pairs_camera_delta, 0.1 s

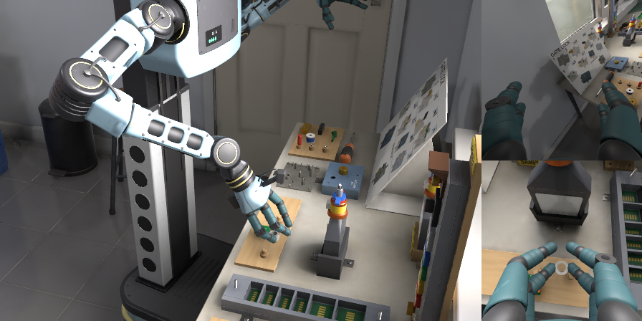R 84 150 1245, 57 76 32, -19 49 -85, 12, tips 19 -14 131, 19 14 131, -19 16 132, -19 -17 132. L 335 -467 1794, 55 69 -47, -83 53 -19, 112, tips 19 66 131, 19 -66 131, -19 -66 131, -19 66 131. Base. Camera 834, 0 -86 -51

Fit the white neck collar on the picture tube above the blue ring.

R: position x=+0 y=-1 z=+0 rotation rx=+0.0 ry=+0.0 rz=+0.0 grip=+1 thumb thumb_x=+0 thumb_y=+0 thumb_z=+0 index index_x=+0 index_y=+0 index_z=+0 middle middle_x=+0 middle_y=-10 middle_z=-4 ring ring_x=+0 ring_y=+11 ring_z=-4 | L: position x=+0 y=+0 z=+0 | base forward=+0 left=+0 turn_left=+0.0
